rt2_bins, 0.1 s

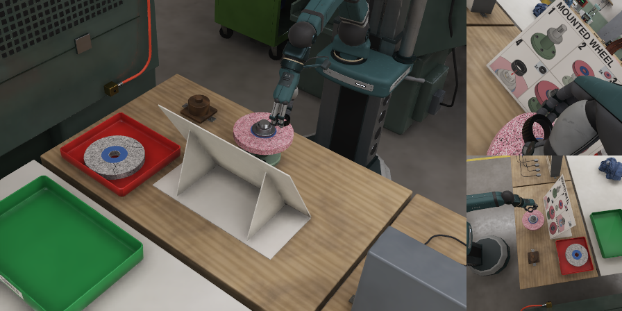R 720 109 172, 0 0 -100, 99 14 0, 39, tips 15 19 124, 21 72 125, 4 73 125. Base. Camera 1902 752 1180, -62 -43 -65, -59 81 4

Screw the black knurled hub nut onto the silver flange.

0 130 116 127 127 129 123 191 128 128 128 128 128 128 128 128 128 128 128 128
